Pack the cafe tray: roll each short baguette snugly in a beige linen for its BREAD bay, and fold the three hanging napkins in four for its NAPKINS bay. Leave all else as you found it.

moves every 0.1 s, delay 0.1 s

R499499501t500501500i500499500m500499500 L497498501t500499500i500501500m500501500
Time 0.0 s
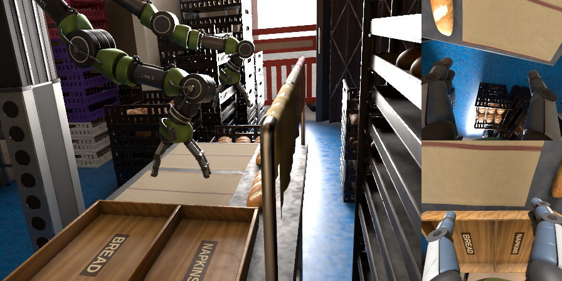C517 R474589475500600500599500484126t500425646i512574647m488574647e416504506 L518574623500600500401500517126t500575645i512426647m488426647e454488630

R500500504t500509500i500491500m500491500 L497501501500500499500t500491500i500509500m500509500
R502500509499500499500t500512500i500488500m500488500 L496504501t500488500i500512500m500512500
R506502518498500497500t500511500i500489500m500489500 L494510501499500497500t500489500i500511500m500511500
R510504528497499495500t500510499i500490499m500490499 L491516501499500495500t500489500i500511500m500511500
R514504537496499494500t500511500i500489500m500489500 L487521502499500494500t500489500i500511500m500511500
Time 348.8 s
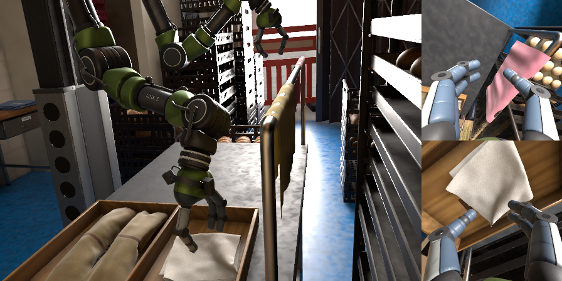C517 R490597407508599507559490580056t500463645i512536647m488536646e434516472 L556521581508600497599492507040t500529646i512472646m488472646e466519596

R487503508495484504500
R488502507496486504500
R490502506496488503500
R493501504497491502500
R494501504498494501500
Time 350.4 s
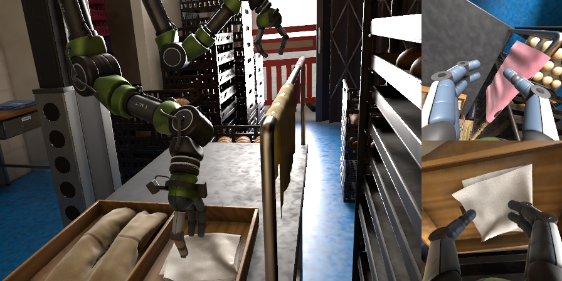C517 R482603412500600500529500596056t500463645i512536647m488536646e424520482 L556521581508600497599492507040t500529646i512472646m488472646e466518596

R497515502500494500500
R498516501500495500500
R498514501
R499510501500498499500
hold
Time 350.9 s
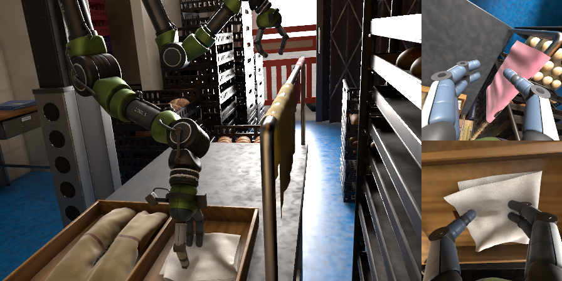C517 R481610413500600500521500598056t500463645i512536647m488536646e424520482 L556521581508600497599492507040t500529646i512472646m488472646e466518596

hold
R499500500
hold
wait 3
R499499499t500499500
R498499498500501500500
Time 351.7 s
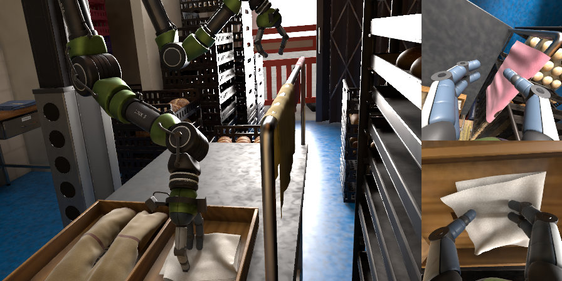C517 R481611412501600500520500598056t500463645i512536647m488536646e424520481 L556521582508600497599492507040t500529646i512472646m488472646e466518596

R496500496500502500500
R495500494500503500500
R494499491500503500500
R493499490500503500500
R493499489500504500500
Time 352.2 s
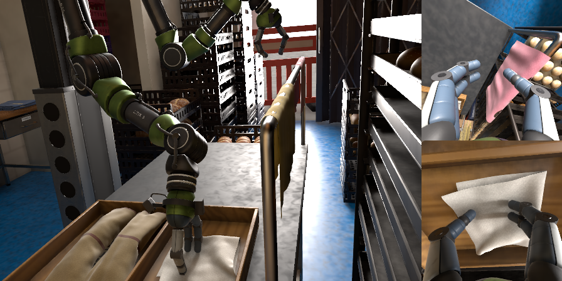C517 R480611410501600500523500597056t500463645i512536647m488536646e425520480 L556521582508600497599492507040t500529646i512472646m488472646e466518596

R493500489500504500500
R494500489500504500500
R494499489499504500500
R494499488499504500500
R494500488
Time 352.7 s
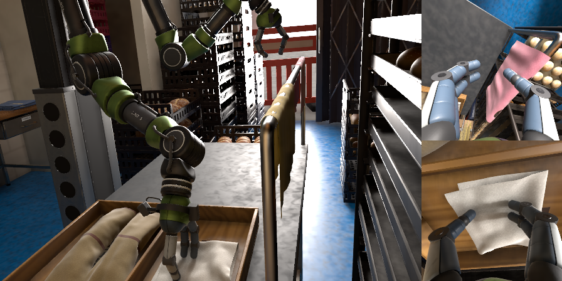C517 R478611405501600500529500596056t500463645i512536647m488536646e426519477 L556521582508600497599492507040t500529646i512472646m488472646e466518596

R495499488500502500500
R495499488500502500500
R495499488500502500500i500499500
R495500488500502500500
R495499489500502500500
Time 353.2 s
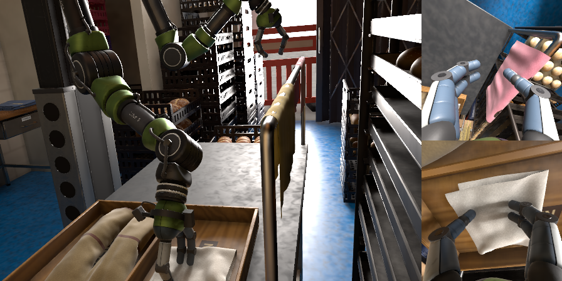C517 R476611399501600500532500595056t500463645i512536646m488536646e428518474 L556521581508600497599492507040t500529646i512472646m488472646e466519596

R495499489
R495499490500502500500
R496500492
R497499494
R498499496
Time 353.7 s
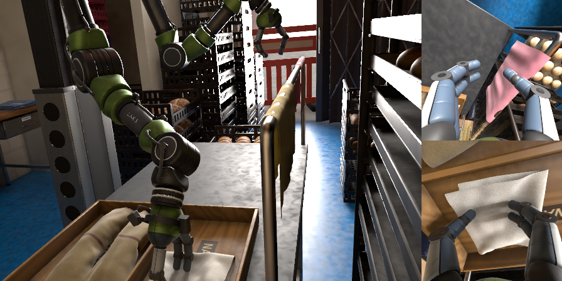C517 R474611395501600500535500594056t500463645i512536647m488536646e429517470 L556521581508600497599492507040t500529646i512472646m488472646e466518596

hold
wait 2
R498499500
R497499499500501500500
R496500498
R495500497
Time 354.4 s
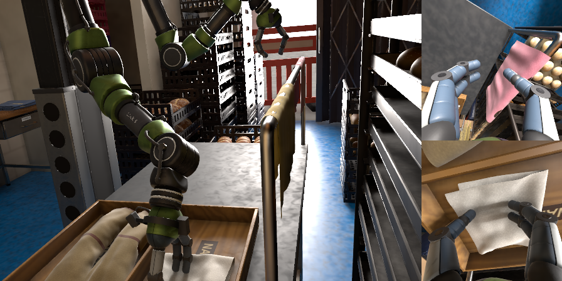C517 R474611394501600500535500594056t500463645i512536647m488536646e430516469 L556521581508600497599492507040t500529646i512472646m488472646e466519596

R494499496
R494499496
R495499497
R497499498
R498495499
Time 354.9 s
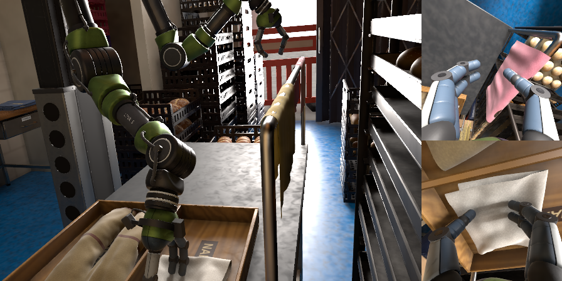C517 R472611392501600500535500593056t500463645i512536647m488536646e429516469 L556521581508600497599492507040t500529646i512472646m488472646e466519596

R498489500
R499482502
R499476503
R501473504499498500500
R501473505500496500500
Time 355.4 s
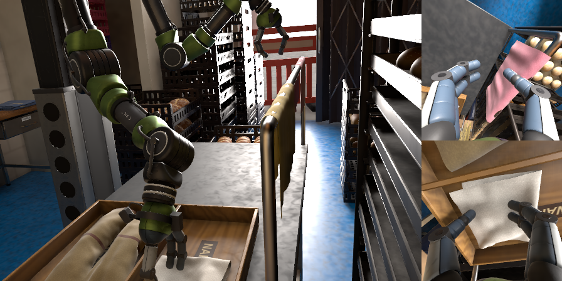C517 R472607392501600500536500593056t500463645i512536647m488536646e427517471 L556521581508600497599492507040t500529646i512472646m488472646e466519596

R503473507500495500500
R504474509500495500500
R505475511500495500500
R506476513500495500500
R506480512500496500500
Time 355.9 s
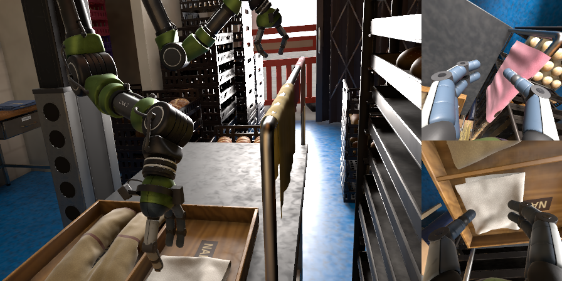C517 R473596395501600500530500596056t500463645i512536647m488536646e424519476 L556521581508600497599492507040t500529646i512472646m488472646e466518596

R505485510500497500500
hold
R501496503
hold
hold
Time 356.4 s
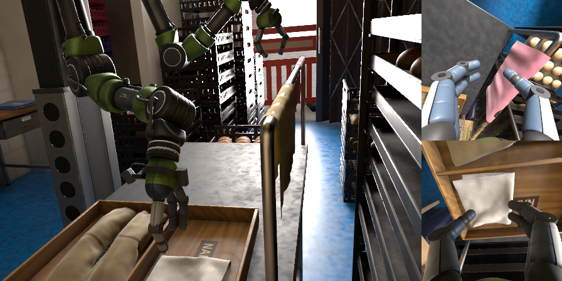C517 R475590398501600500526500597056t500463645i512536647m488536646e422520479 L556521581508600497599492507040t500529646i512472646m488472646e466518596

R500497503500499500500t500504500i500496500m500496500 Lt500499500
R501495506500498500500t500510500i500495500m500490500 Lt500496499i500503500m500503500
R504492510500496500500t500505500i500495500m500495500 Lt500499500i500500501m500500501
R506489514500495500500t500505500i500495500m500495500 Lt500497499i500503499m500503499
R509485519500494499500t500504500i500495500m500496500 Lt500501500i500501500m500501500
R511482523500492499500t500501500i500499500m500499500 Li500501500m500501500
